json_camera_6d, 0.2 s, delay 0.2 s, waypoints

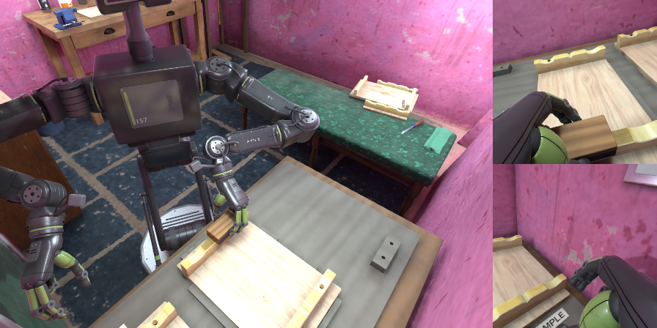R -362 277 603, 41 83 38, -20 49 -85, 56, tips 15 11 124, 23 82 125, 7 82 126, -10 40 66, -22 39 60. L -61 176 828, -26 90 35, -82 -40 40, 44, tips 12 -15 124, 24 -74 125, 7 -76 125, -10 -43 56, -22 -42 51. Base. Camera 797, 1 -72 -69
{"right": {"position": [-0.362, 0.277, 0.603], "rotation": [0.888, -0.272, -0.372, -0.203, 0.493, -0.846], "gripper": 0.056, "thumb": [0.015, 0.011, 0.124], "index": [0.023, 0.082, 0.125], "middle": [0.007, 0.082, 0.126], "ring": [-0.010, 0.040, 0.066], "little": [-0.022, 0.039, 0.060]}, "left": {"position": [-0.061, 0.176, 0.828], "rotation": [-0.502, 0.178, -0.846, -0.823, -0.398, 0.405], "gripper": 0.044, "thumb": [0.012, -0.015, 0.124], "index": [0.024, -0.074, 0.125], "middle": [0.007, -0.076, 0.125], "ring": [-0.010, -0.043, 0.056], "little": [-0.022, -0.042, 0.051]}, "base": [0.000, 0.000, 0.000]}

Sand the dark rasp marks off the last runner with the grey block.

{"right": {"position": [-0.362, 0.278, 0.603], "rotation": [0.891, -0.272, -0.363, -0.197, 0.489, -0.849], "gripper": 0.056, "thumb": [0.015, 0.011, 0.124], "index": [0.024, 0.082, 0.126], "middle": [0.007, 0.082, 0.126], "ring": [-0.010, 0.040, 0.066], "little": [-0.022, 0.039, 0.060]}, "left": {"position": [-0.082, 0.195, 0.813], "rotation": [-0.505, 0.182, -0.844, -0.820, -0.406, 0.403], "gripper": 0.029, "thumb": [0.014, -0.045, 0.117], "index": [0.022, -0.059, 0.122], "middle": [0.006, -0.062, 0.121], "ring": [-0.011, -0.042, 0.056], "little": [-0.022, -0.042, 0.051]}, "base": [0.000, 0.000, 0.000]}
